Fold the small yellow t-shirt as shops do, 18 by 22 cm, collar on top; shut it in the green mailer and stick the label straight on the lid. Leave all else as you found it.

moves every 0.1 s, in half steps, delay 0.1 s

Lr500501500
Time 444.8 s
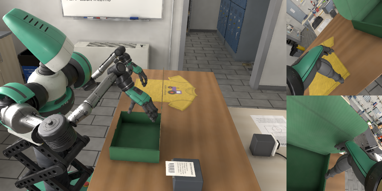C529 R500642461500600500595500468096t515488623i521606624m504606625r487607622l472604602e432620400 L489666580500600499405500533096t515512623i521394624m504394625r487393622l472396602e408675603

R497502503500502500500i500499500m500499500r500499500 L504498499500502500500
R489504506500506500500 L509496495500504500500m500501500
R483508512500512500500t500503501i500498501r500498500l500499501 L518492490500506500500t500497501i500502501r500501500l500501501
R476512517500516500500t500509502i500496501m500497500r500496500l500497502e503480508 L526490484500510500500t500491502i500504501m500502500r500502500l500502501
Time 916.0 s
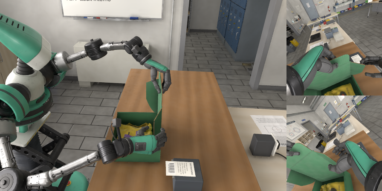C529 R512641433533518593594500466045t514517624i521577625m504578625r487578622l473580609e393661384 L519617464507592461401510505000t515460624i521447625m504447625r488448622l472448609e439599548

R490498525
R487500524500504500500
R483500523500510500500 Lr500502499l502501500
R478500521500516500500
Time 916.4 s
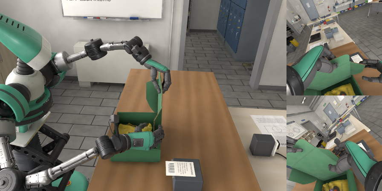C529 R510642438535518592593500465045t514517624i521577625m504578625r487578622l473580609e392661383 L519617464507592461401510505000t515460624i521447625m504447625r488448622l472448609e439599548

R475498519500520500500
R474498522500520500500
R476498523500522500500i500499500m499499500
R481498526500524500500
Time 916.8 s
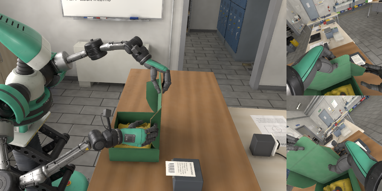C529 R505642442547518586588500452046t514517624i521579625m504578625r487578622l473580609e387662381 L519617464507592461401510505000t515461624i521447625m504447625r488448621l473448609e439599548

R484498527499526498500i500498500e501550538 Lt502485495i500506498l500501499
R486498528501526497500
R489498529502526499500i500497500
R492498532502522499500
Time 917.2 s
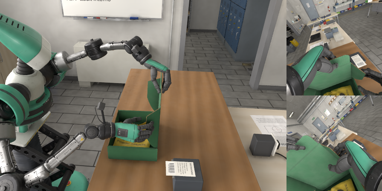C529 R503642447562518576577500437047t514517624i521579625m503578625r487578622l473580609e387672388 L519616464507592461401510505000t515461624i521448625m504447625r488448622l473447609e439599548

R494498532500520500500
R497500533500518500500i501496500m501498500
R497498535500516500500i501495500
R502498535500514500500
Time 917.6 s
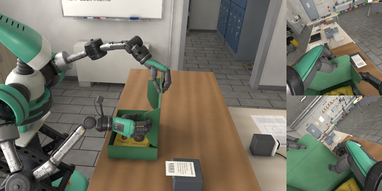C529 R502642452573518566567500426046t514517624i521579626m504578625r487578622l473580609e390680399 L519616464507592461401510505000t515461624i521447625m504447625r488448622l473447609e439599548

R504498535500514500500
R507500532500514500500i500495499
R509500531500512500500 L499502496500500500500
R511500530500510500500m500499499e525504536 Ll500501500
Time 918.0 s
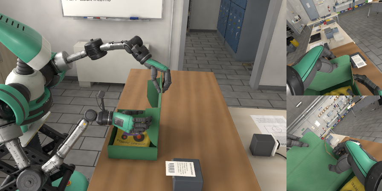C529 R503642457580518558559500419046t514517624i521578626m504577625r487578622l473580609e394684408 L519616464507592461401510505000t515461624i521447625m504447625r488448622l473447609e439599548

R513500531500510500500e524500534
R516500526500508500500i501494500m500501500
R516500522498506501500i501494500
R512502517498504501500 L496502495
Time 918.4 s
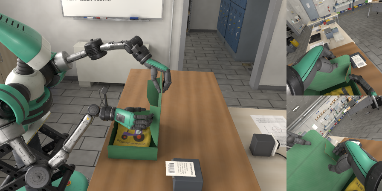C529 R506641462584517552552500415045t514517624i521577625m504576625r487578622l473580609e398684415 L519616464507592461401510505000t515460624i521447625m504447625r488447622l472447609e439599548

R509502514
R507502508
hold
Ri499499500
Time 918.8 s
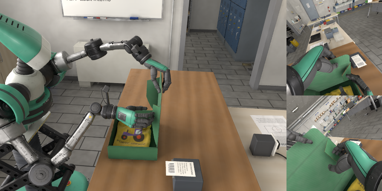C529 R507641464585517550551500414044t514517624i522574625m504577625r487578622l473580609e400684418 L519616464507592461401510505000t515460624i521447625m504447625r488448622l473447609e439599548

Ri499500500
R504502505501500502500i499501500
R505502509501502502500i500502500
R507502514499504503500i500502500
R508502518498504501500i500502500
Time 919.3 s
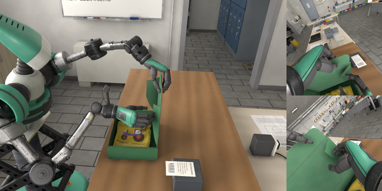C529 R507641464586517549549500413044t514517624i521576625m504577625r487578622l473580609e400684419 L519616464507592461401510505000t515460624i521447625m504447625r488448622l473447609e439599548

R510502518498504501500
R512504515501504502500
R512504511501504502500
R514504510
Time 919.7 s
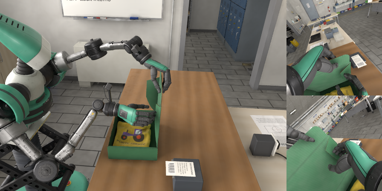C529 R509641467588517545546500411045t514517624i521578625m504577625r487578622l473580609e402684423 L519616464507592461401510505000t515460624i521447625m504447625r488448622l473447609e439599548

R515502507498502501500
Lt503486494l499502500
hold
hold
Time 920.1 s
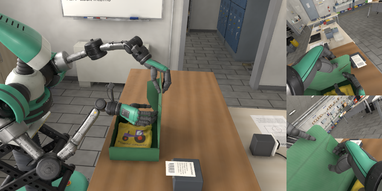C529 R511641468588517544545499410045t514517624i521577625m504577625r487578622l473580609e404684425 L519617464507592461401510505000t516460624i521447625m504447625r488447622l472448609e439599548

hold
Lt502486495l501501500
hold
hold
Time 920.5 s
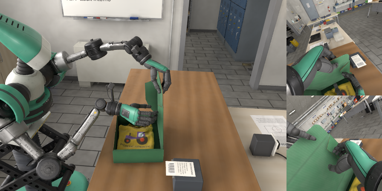C529 R511641468588517544545499411045t514517624i521577625m504577625r487578622l473580609e404684425 L519617464507592461401510505000t516460624i521446625m504447625r488448621l472449609e439599548

hold
Ri501499501
hold
hold
hold
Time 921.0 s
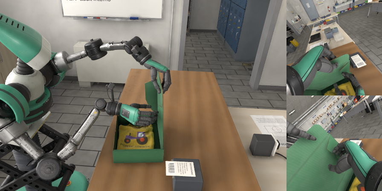C529 R511642468588518544545499411045t514517624i521577626m504577625r487578622l473580609e404684425 L519617464507592461401510505000t516460624i521446625m504447625r488448621l472449609e439599548

R497498499500498500500
R494498494500496500500
R490500489500492500500i500500499
R486500484500490500500
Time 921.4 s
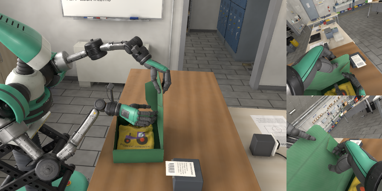C529 R510642467587518545546500411044t514517624i522576626m504577625r487578622l473580609e403684425 L519617464507592461401510505000t516460624i521446625m504447625r488448621l472449609e439599548

R485498480500488500500
R483498476500488500500i499503500e483498457
R483498474500488500500 Lt501486495i499508497m500504498r500501500l501501500
R486498471500490500500
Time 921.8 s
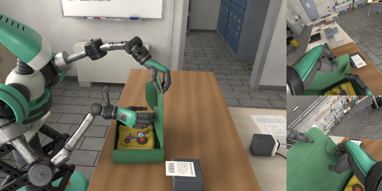C529 R507642463583518552553499415045t514517624i521576625m504577625r487578622l473580609e400684418 L519617463507592461401510505000t516460624i521446625m504447625r488448621l472449609e439599548

R490498472500488500500i500502500
R492500471500488500500
R496498470500488500500
R498500469500490500500
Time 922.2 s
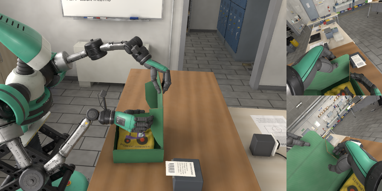C529 R505641457579517559560500420046t514517624i521579625m504577625r487578622l473580609e395684410 L519617463507592461401510505000t516460624i521447625m504447625r488448622l473450610e439599548

R500500468500490500500i500499500
R500500470500492500500
R505498473498494501500
R507500478498496501500
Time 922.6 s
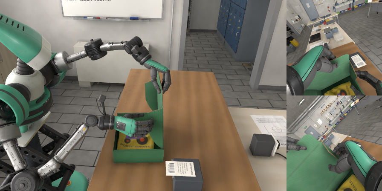C529 R505641451575517564565500424046t514517624i521578625m504577625r487578622l473580609e392681403 L519617463507592461401510505000t516460624i521447625m504447625r488448622l473450610e439599548

R507498483500496500500
R504498488
R502498493
hold
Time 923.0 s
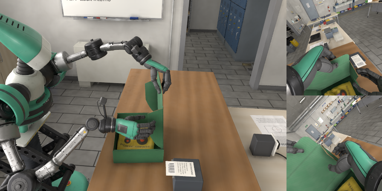C529 R506641448573518566567500425046t514517624i521578625m504577625r487578622l473580609e391680400 L519617463507592461401510505000t516460624i521447625m504447625r488448622l473450610e439599548

hold
hold
R489500500e492496490
R476500498
R463500496
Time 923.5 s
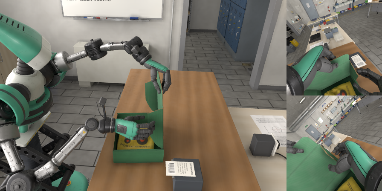C529 R505642448574518565566500425046t514517624i521578625m504577625r487578622l473580609e391679399 L519617463507592461401510505000t516460624i521447625m504447625r488448622l473450610e439599548

R454500497
R451500500
R450500503
R459500510 Li500508497m500503499l500501499
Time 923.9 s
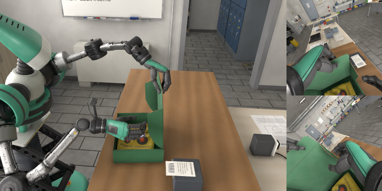C529 R496642447574518565566500425046t514517624i521578625m504577625r487578622l473580609e384680396 L519617463507592461401510505000t516460624i521447625m504447625r488448622l473450610e439599548

R471500521e489504500
R484500550e514512521
R490500582500498500500e534522548
R496500603e545526569
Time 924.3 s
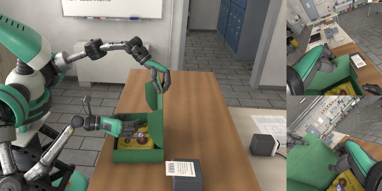C529 R490642454574518565566500425046t514517624i521578625m504577625r487578622l473580609e382682397 L519617463507592461401510505000t516460624i521447625m504447625r488448622l472450609e439599548

R501500606e547522575 Lt501489496i499506498
R506500589e543514568 Lt500496499i500502500m500501500
R512500570e535508553 Lt500501500i500499500m500499500r500499500l500499500
R530500551 L500498500t500501500i500499500m500498500r500498500l500498500
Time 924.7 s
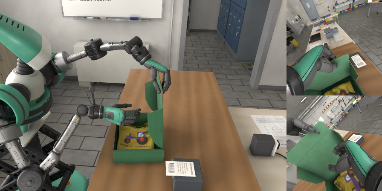C529 R491642474573518566567500426046t514517624i521578625m504577625r487578622l473580609e391687411 L519617464507592461401510505000t516461624i521446626m504447626r488448622l472450609e439599548

R549500542 Lt500499500i500501500m500500499r500499500l499500500
R562500533 L500496500t500499500i500500499m500500499l500499500
R567500529 L499496503t500502499i500498499m500498500r500498500l500498500
R560500519e538480525 L499494503t500508499i500490499m500490500r500491500l500489500
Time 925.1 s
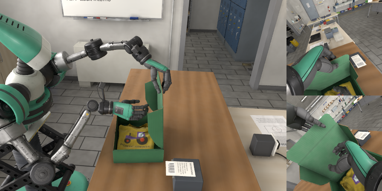C529 R501642483573518566567500426046t514517624i521578625m504577625r487578622l473580609e399686420 L519616464507592461401510505002t516462625i521445625m504446625r488447622l472449609e439599548

R547498513e531482515 L499494503t500503500i500495500m500496501r500495500l500494500
R531498504 L497488503t500506500i500494500m500493500r500492500l500489500
R518498502 L496480506t500504500r500495500l500492500
R508500499 L496468512t500508500i500493500m500492500r500491500l500489500e492482503
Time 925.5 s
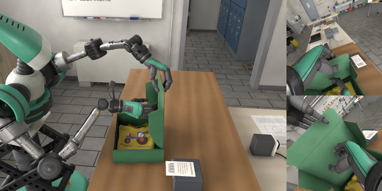C529 R510642485573518566567500426046t514517624i521578625m504577625r487578622l473580609e405682424 L519615464507592461401510505014t516468624i521438625m504439625r488439622l472439609e439599548

R506500500 L495462517t500502500i500498500m500497500r500497500l500496500
Re506494494 L495458521t500505500i500494500m500494500r500494500l500494500
R502500499 L497464522t500502500i500498500m500498500r500498500l500497500
R502498499e507494491 L504472524501498497500t500505500i500495500m500495500r500495500l500495500
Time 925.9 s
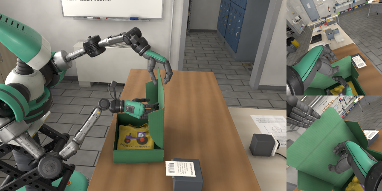C529 R511643485573518566567500426046t514517624i521578625m504577625r487578622l473580609e406681425 L518607468507592461401510505026t515473624i521433625m504432625r487432622l472430609e437595548

L509480525502496493500m500498500
L517488530502494489500t500504500i500496500m500496500r500496500l500497500
L526490533502492489500l500497500
R500500500 L533492533504492488500t500503500i500497500m500497500r500497500
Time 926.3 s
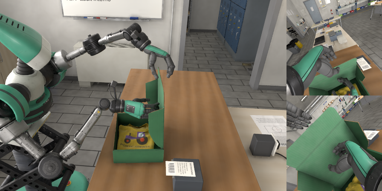C529 R512642485573518566567500426046t514517624i521578625m504577625r487578622l473580609e407681423 L521603473514592463401515502034t515478624i521428625m504429625r487428622l472426609e436594551

L533494529504492488500t500503500m500498500l500497500
L527498522502492489500
L518504515501494491500
L511514507
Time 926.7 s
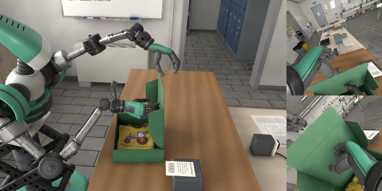C529 R512642485573518566567500426046t514517624i521578625m504577625r487578622l473580609e407681423 L528603479523591466403523497039t515480624i521426625m504426625r487425622l472423609e437594553

L508522504e503506508
L505528502e503506509
L503530503e502504512
L503526501e501506510
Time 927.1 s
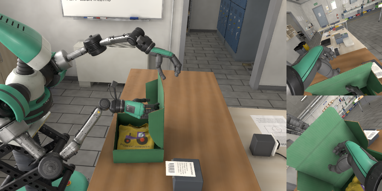C529 R512642485573518566567500426046t514517624i521578625m504577625r487578622l473580609e407681423 L529608480524591466403524496040t515481624i521426625m504426625r487425622l472423609e437596554

L500518500e501506508
L500510500
hold
Lt499500501
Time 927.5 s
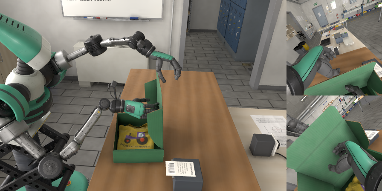C529 R512642485573518566567500426045t514517624i521577625m504577625r487578622l473580609e407680423 L530611480524591466403524496040t515481624i521426625m504426625r487425622l472423609e437597556

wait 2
L496498499
L491498499
L489498500t501501499
L485498499499500498500
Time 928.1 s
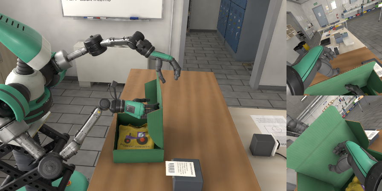C529 R512642485573518566567500426045t514517624i520577625m504577625r487578622l473580609e407681423 L529611480524591466403524496039t514480625i521426625m504426625r487425622l472423609e437597557

Ri501500501 L482498498501500497500
Ri501501501 L478500499t501503500i500499500m500499500r500499500
Ri501502501 L478500499
L478502499499500503500t501504500
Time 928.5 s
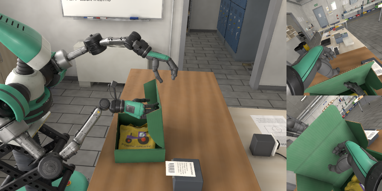C529 R512642485573518566567500426044t514517624i521575625m504577625r487578622l473580609e407681423 L525611480525591466403525496038t515479624i521426625m504426625r487425622l472423609e437596559

Ri501504500 L478502499499500504500t501505500
L480504498499500504500t501506501m500499500r500499500l500499500
Ri501505500 L480506498500500506500i500499500
L482510498501500508500t500506501
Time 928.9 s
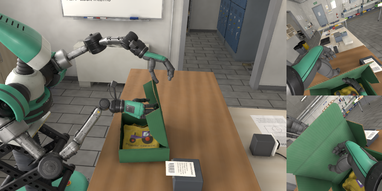C529 R512642485573518566567500426044t514517624i521575625m504577625r487578622l473580609e407681423 L521612480523591466403523496041t515481624i521425625m504425625r487424622l472422609e436596562

Ri500505501 L484512497501500508500
Ri500506501 L485514499499500509500t500505500m500499500r500499500l500499500
L487518498499500509500
L489518500499500509500t500505500i499499500l500499500
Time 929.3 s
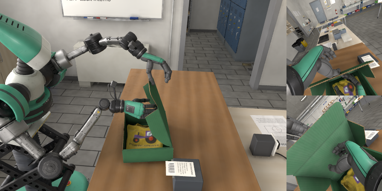C529 R512642485573518566567500426045t514517624i521576625m504577625r487578622l473580609e407681423 L518614480517592466401517496044t515483625i522424625m504424625r487423622l472422609e436596563

L491520499500500511500
Ri501505500 L492522501500500513500t500505500m500499500r500499500l500499500
L494524500500500513500
L496524499500500513500
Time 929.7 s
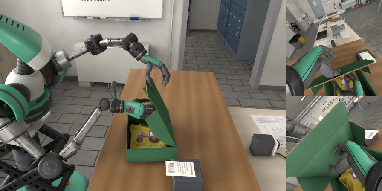C529 R512643485573518566567500426045t514517624i520577625m504577625r487578622l473580609e407681423 L516618479510593465400509496045t516483624i521424625m504423625r487423622l472421609e437597562

L497524499500500513500t498505500
Ri502504500 L497524499500500513500
L499524498500500513500t497505500
L500522500500500511500t497506500
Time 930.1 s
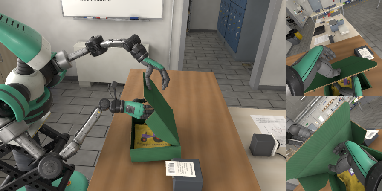C529 R512643485573518566567500426046t514517624i520578625m504577625r487578622l473580609e407681423 L515621479501594465400500496045t516483624i521423625m504423625r487422622l472420609e438599561

L500518500501500508500
Ri503503501 L500514500t497506500
L500510500501500502500
Lt497504500
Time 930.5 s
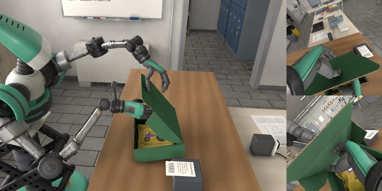C529 R512643485573518566567500426046t514517624i521578625m504577625r487578622l473580609e407681423 L515624479497594465400495496047t516485624i521423625m504423625r487422622l472420609e438600559

Ri502502500 Lt497503500
Lt496503500
hold
hold
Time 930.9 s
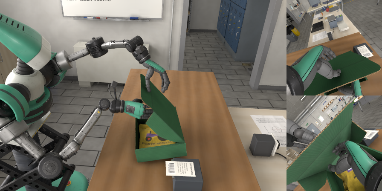C529 R512643485573518566567500426045t514517624i521577625m504577625r487578622l473580609e407681423 L515624479496593465400494496047t515485624i521423625m504423625r487422622l472420609e439600559

Lt497502501
hold
R502498499 L502504499
R504498499 L504506501501500497500t498502500e498496501
R506498500 L506506500
